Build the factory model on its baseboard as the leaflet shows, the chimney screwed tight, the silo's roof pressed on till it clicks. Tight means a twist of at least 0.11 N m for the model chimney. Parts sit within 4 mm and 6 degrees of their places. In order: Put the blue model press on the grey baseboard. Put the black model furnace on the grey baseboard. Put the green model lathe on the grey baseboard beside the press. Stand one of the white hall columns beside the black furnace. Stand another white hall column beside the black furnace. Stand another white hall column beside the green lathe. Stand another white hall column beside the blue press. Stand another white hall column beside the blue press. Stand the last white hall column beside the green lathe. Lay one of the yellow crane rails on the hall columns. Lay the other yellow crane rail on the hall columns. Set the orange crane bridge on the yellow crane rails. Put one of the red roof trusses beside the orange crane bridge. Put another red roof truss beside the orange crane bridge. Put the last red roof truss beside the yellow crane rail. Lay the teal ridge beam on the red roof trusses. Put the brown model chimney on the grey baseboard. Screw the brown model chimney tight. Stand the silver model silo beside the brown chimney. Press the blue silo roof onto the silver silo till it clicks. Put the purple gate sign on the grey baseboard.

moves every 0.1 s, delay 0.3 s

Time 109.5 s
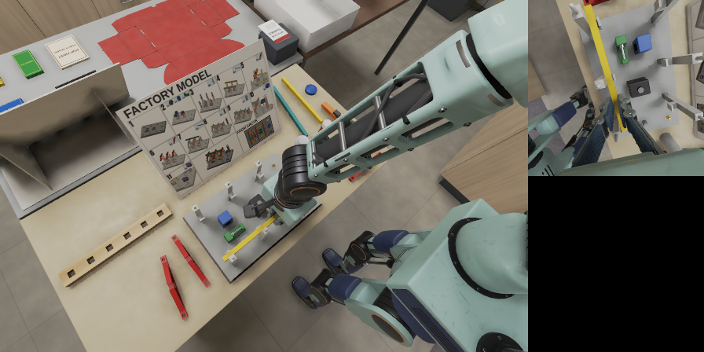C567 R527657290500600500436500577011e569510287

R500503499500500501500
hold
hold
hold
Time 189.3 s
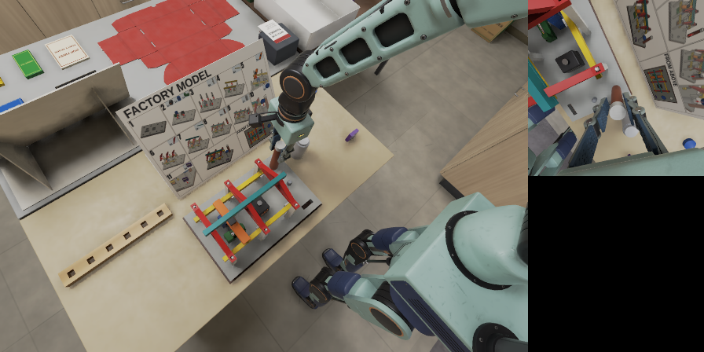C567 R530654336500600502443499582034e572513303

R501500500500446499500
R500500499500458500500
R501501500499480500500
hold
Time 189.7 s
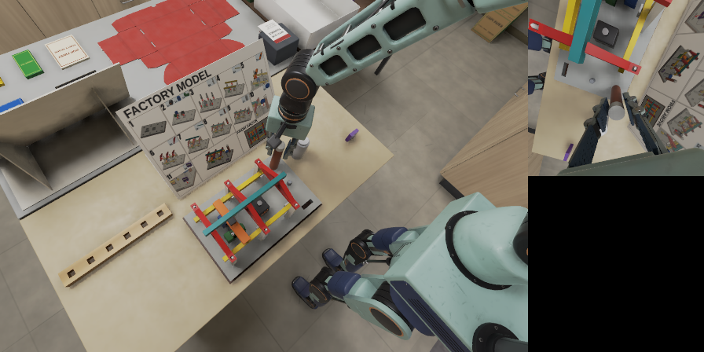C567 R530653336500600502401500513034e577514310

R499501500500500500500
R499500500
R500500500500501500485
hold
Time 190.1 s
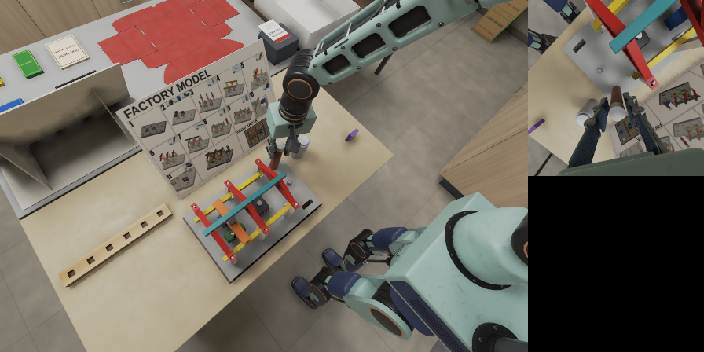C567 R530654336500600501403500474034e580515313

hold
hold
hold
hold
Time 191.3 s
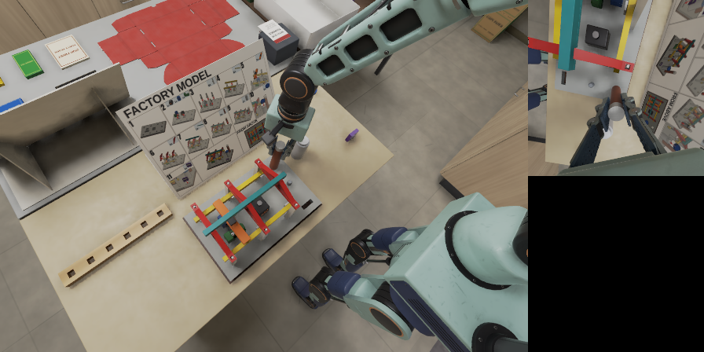C567 R530654336500600501412500547025e576514308

R502500499501554501500
R502500498501554500500
R502500498500554500500
R502500498500554500500
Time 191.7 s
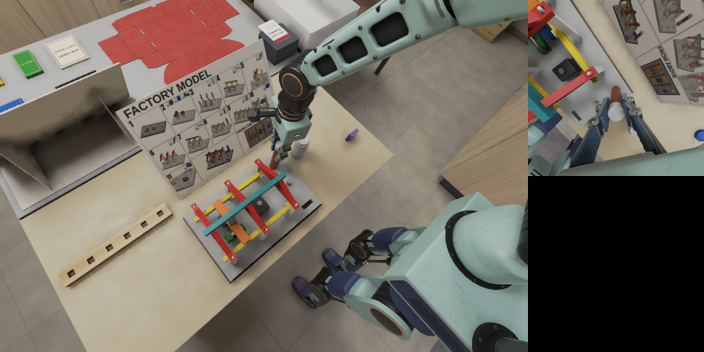C567 R530654336500600501475499597025e570514301

R501500497500555500500
R501500497500555500500e486504479
R501500497500554501500
R501499496500554501500
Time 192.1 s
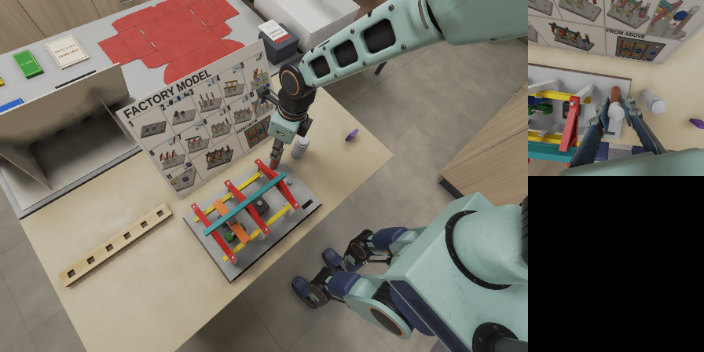C567 R530654336500600501554499584025e565515295

R500499496500555501500
R500499496499554501500
R499499496499553501500
R499499496499554501500e487509481
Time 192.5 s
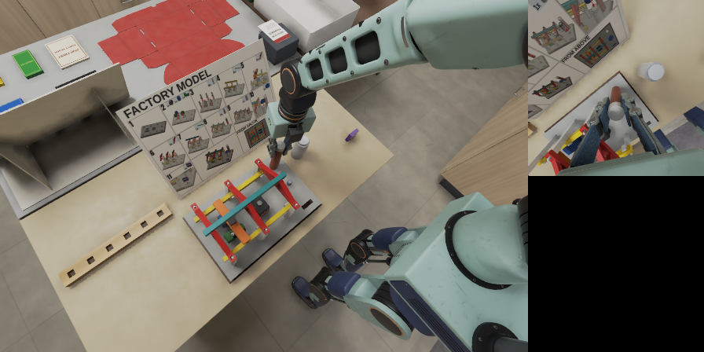C567 R530654337500600502599500516025e560517287

R499499496499555501500
R498499496500554502500
R498499496500554502500
R498499496500555502500
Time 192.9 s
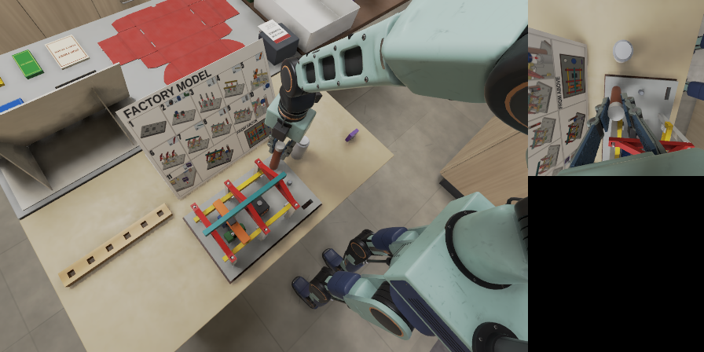C567 R531654336501600501579500439025e554520280

R497499497500542502500
R497499497500520501500
R497499497501504501500
hold
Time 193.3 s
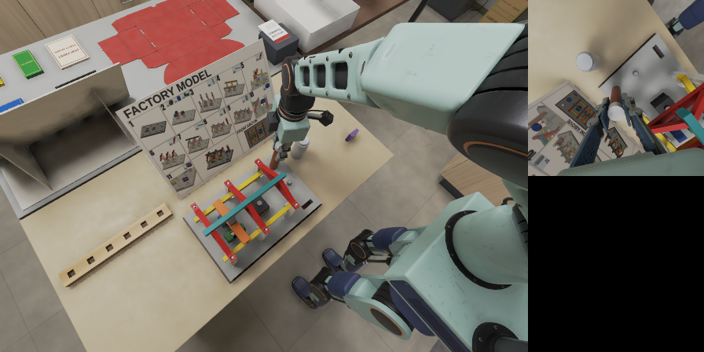C567 R531654336501600501511501401025e549525273

hold
R497499497501499501514
R497499497501499501509
hold
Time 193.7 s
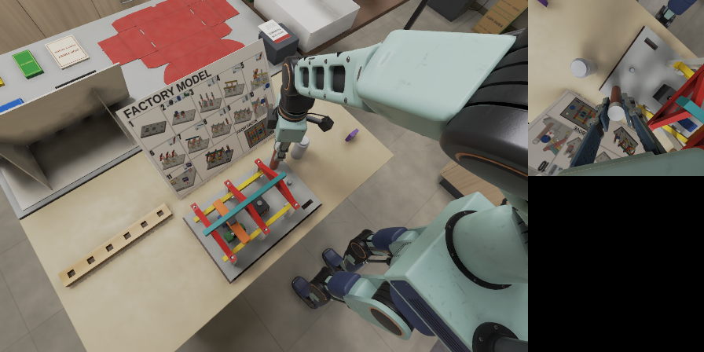C567 R531654336501600501501501400025e548526272

hold
R501501500500488500500e501499502
R500500500500466500500
R500500501500451499500
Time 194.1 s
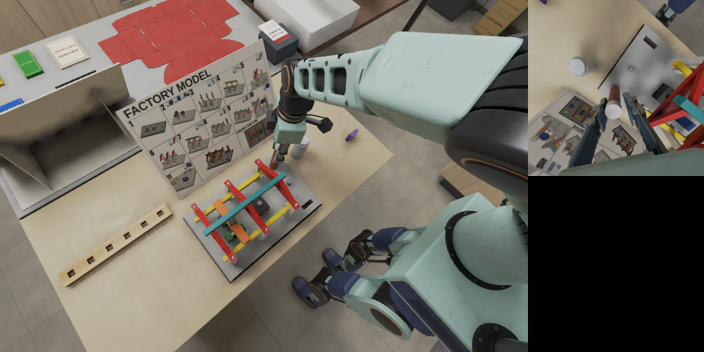C567 R530654335500600502501502400034e549526271

R501500501500446499500
R500500500500445499500
R501499500500446500500
R500499500500445500500e511491515
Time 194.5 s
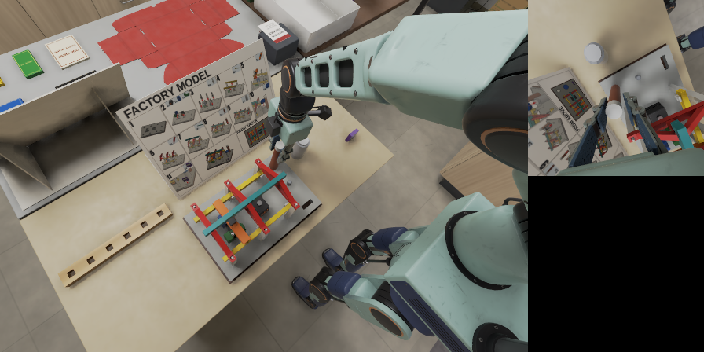C567 R530654336500600502553501415034e551523275

R500500501500446499500
R500500500500446499500
R500500500500445500500
R501500500500446500500
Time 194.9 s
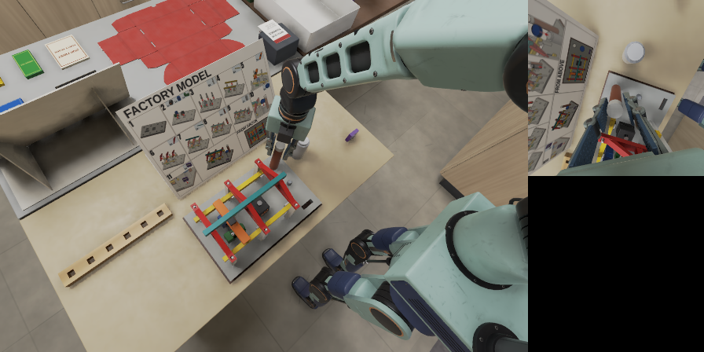C567 R530654336500600501598500481034e556519282

R500500500500446499500
R500500500500446499500
R500500500500446500500
R501500500500445500500
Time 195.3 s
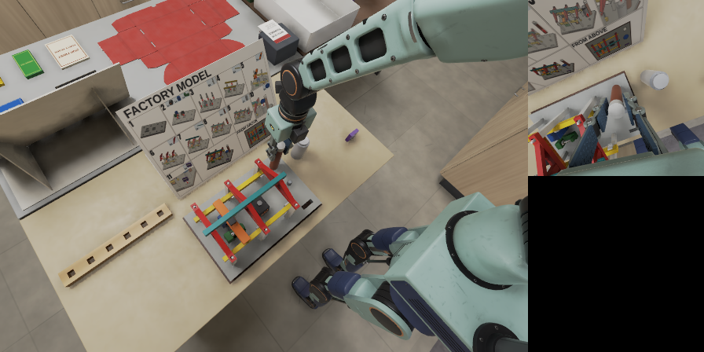C567 R530654335500600501580499560034e561516289

R501499500500445499500
R500500500500446499500
R500500501500447500500e510499512
R500500501500446500500
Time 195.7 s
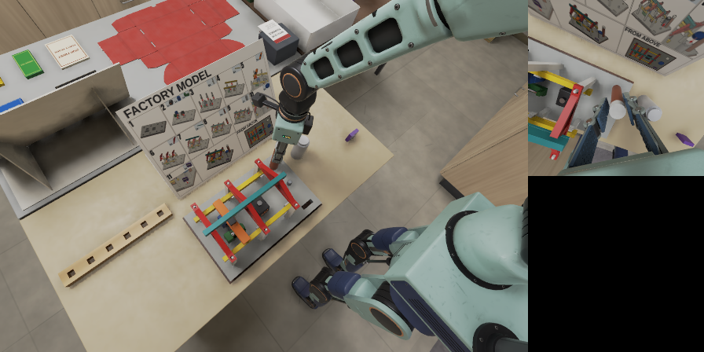C567 R530654335500600501510499599034e567514297

R500500500500446499500
R500500500500446499500
R501500500500446500500
R501500500500446500500
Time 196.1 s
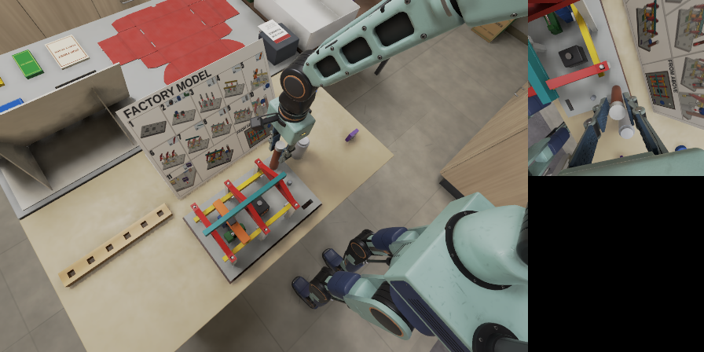C567 R530654336500600501434499575034e571514303

R500500500500446500500
R500501500500458500500
R500501500500480500500
hold
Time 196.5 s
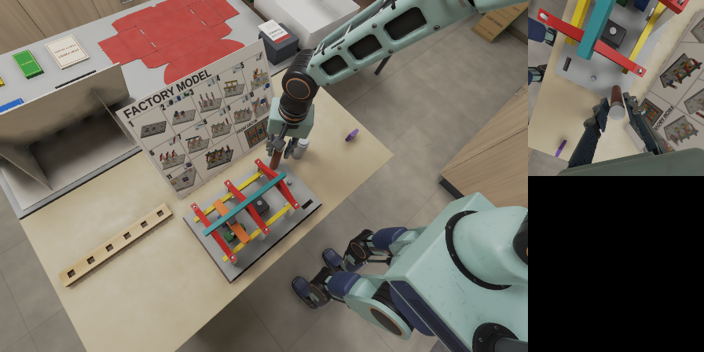C567 R530654336500600501400500503034e577514310

R500500500500500500500
R500500500500500500485
hold
R500500500
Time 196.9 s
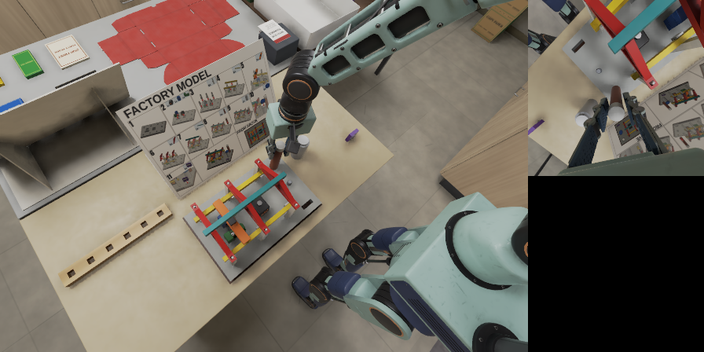C567 R530654335500600501403500474034e579515313

hold
hold
hold
R500500500500504500500
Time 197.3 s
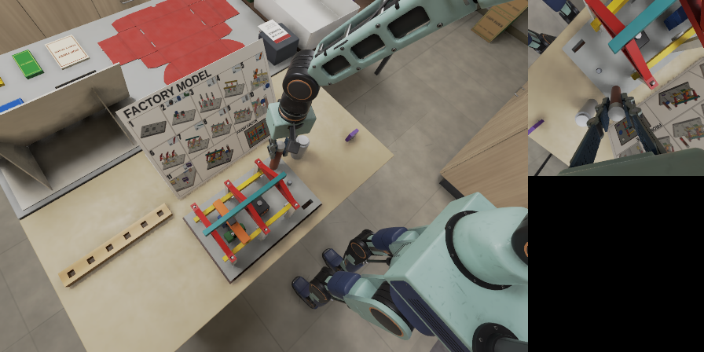C567 R530654335500600501403500474025e579515313

R500500500500523500500
R500500500500544500500
R500500500500553500500
R501500500500555501500e486497482
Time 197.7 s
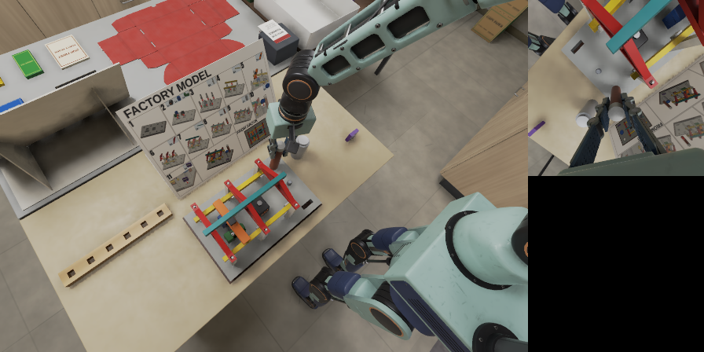C567 R530654335500600501402500481025e579515313

R501500500500555501500
R501500499500554501500
R501500499500554501500
R502500499501555501500
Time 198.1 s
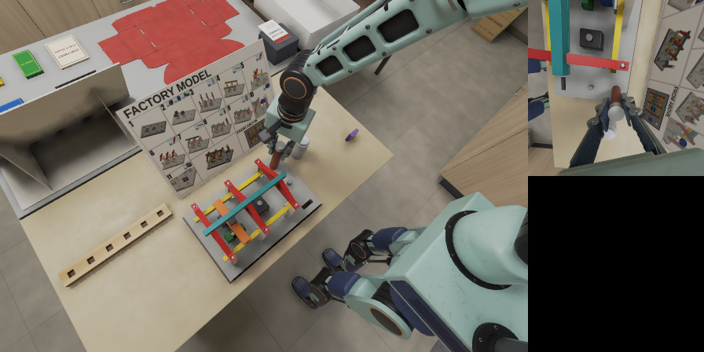C567 R530654336500600501417500556025e574514307

R502500499501555501500
R502500498501554501500
R502500498500554500500
R502500497500555500500e486503479
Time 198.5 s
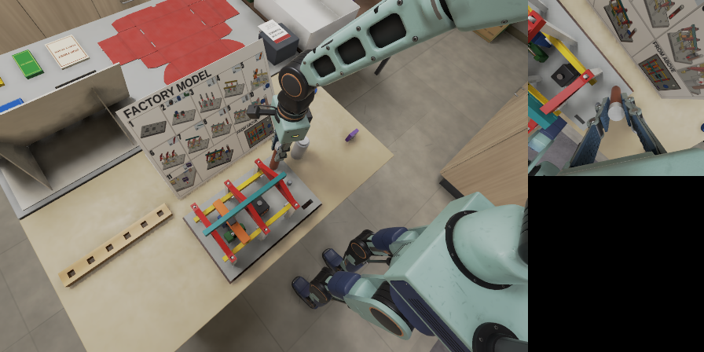C567 R530654336500600501485499599025e569514301

R501500497500554500500
R501500497500555500500
R501500496500555500500
R500500496500554501500
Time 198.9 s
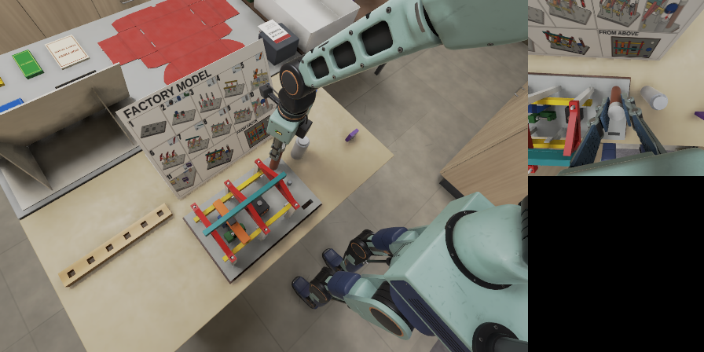C567 R530654336500600501562499578025e564515294

R500500496500554501500
R500500496499554501500
R499500496499554501500e487509481
R499500496499555501500
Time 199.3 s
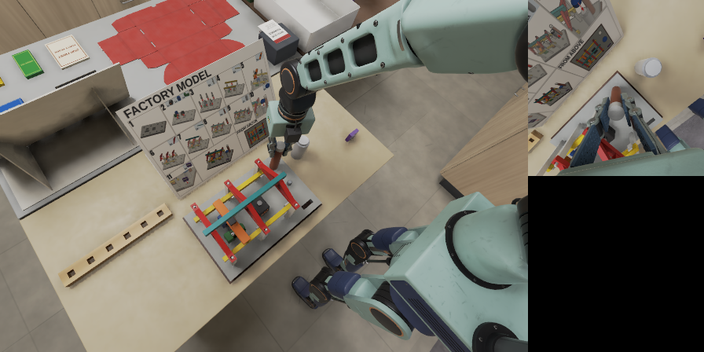C567 R530654337500600502600500506025e559517286

R498500496500554502500
R498500496500554502500
R498500496500555502500
R497500496500551502500e490511483
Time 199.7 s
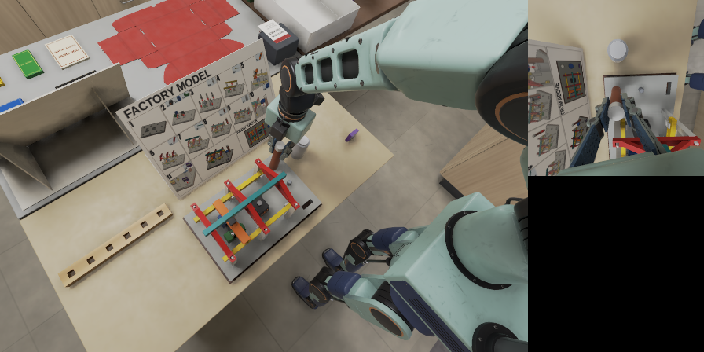C567 R531654336501600501572500431025e553521279

R497500497500531502500
R497499497501510501500
hold
hold
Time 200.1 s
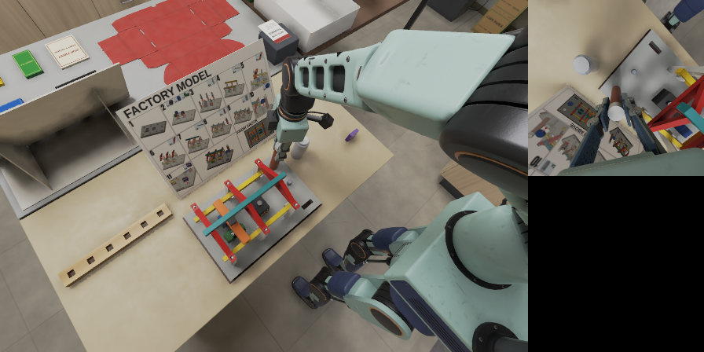C567 R531654336501600501505501400025e548526272

R497499497501499501515
R497499497501499501509
hold
hold
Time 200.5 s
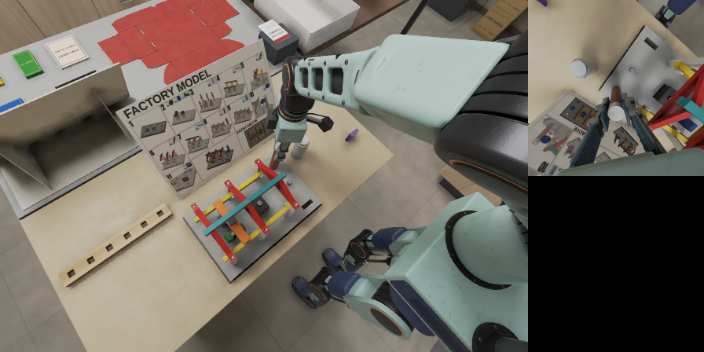C567 R531654336501600501500501400025e548527271

R501501501500496500500
R501501500500477500500
R500500500500458499500
R500500500500449499500
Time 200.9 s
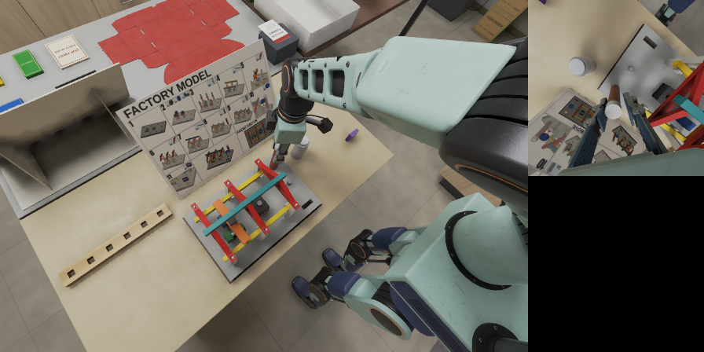C567 R530654335500600502502502400034e548527270

R500500500500447500500
R500500500500447500500
R500499500500447499500
R500499500500447499500e510492513
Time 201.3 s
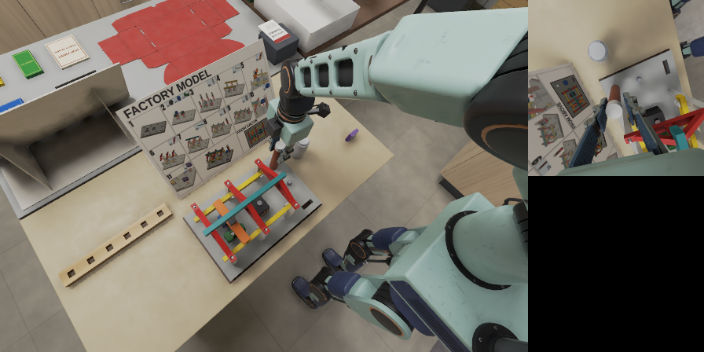C567 R530654335500600501559501420034e551523275

R500500501500448500500
R501501500500448500500
R501500500500447499500
R500499500500447499500
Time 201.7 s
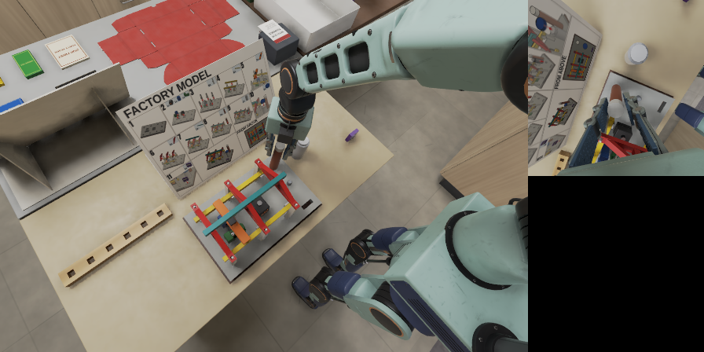C567 R530654335500600501599500487034e556519282

R499499500500448500500
R500500500500448500500
R501500500500447499500
R501500500500447499500
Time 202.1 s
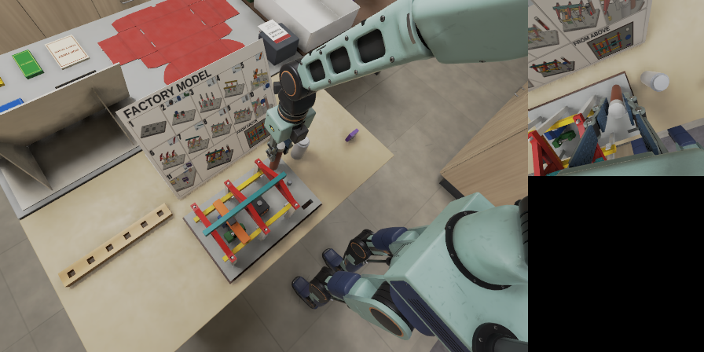C567 R530654335500600501578499562034e561516289

R500500501500448500500e510498513
R500500500500448500500
R500500500500447499500
R501500500500448499500
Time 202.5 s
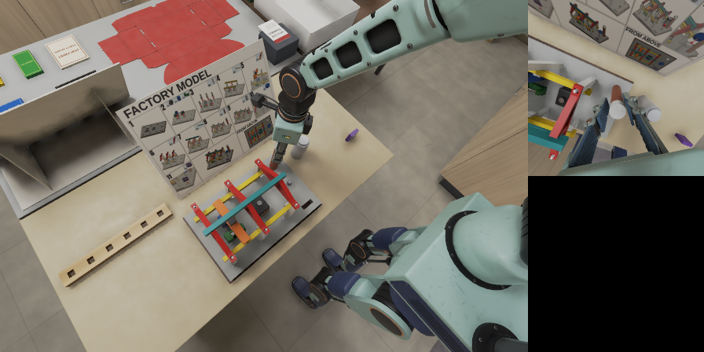C567 R530654336500600501510499599034e567514297

R500500500500447500500
R500500500500448500500
R500500500500447500500
R500500500500448499500
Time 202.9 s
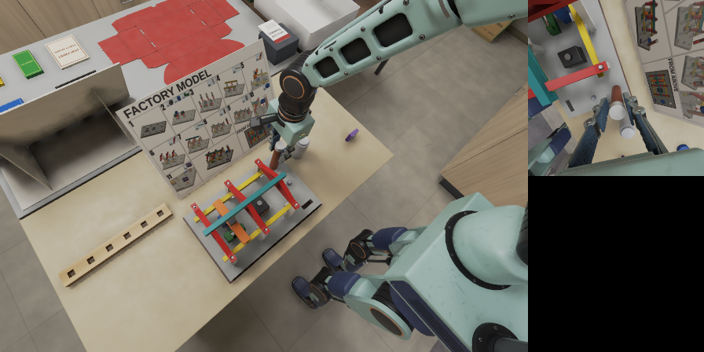C567 R530654335500600501436499577034e571514303

R501500500500452499500
R500501500500470500500
hold
R500501500500499500500
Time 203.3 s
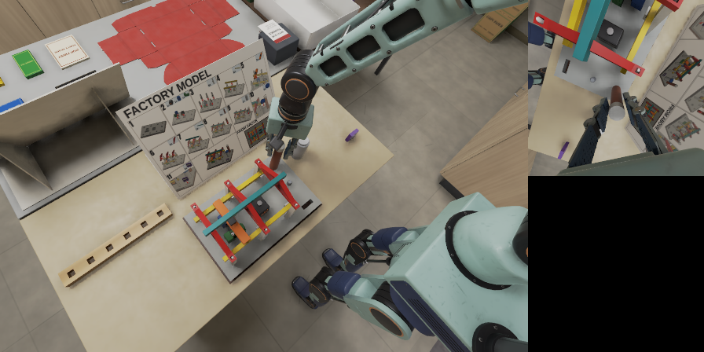C567 R530654335500600501400500508034e577514310

hold
R500500500500500500485
hold
hold
hold
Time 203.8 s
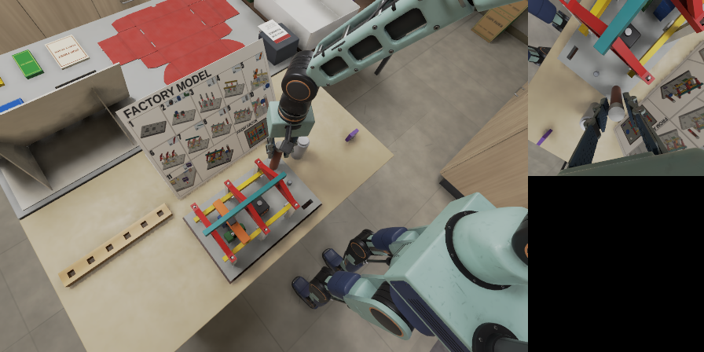C567 R530654335500600501401500490034e578515312

hold
hold
R500500500500512500500
R500500500500533501500e491497488
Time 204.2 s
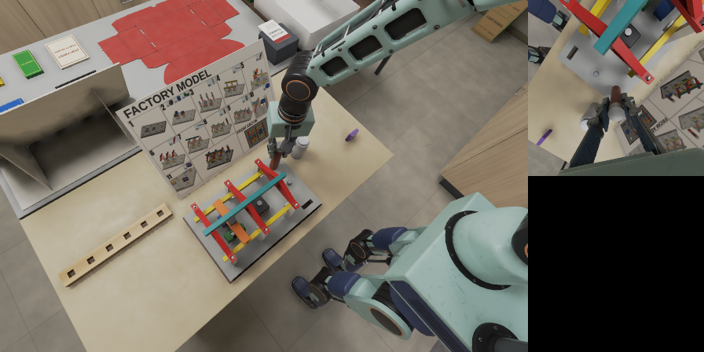C567 R530654335500600501401500490025e578515312

R500500500500548501500
R501500500500553501500
R501500500500553501500
R501500500500553501500
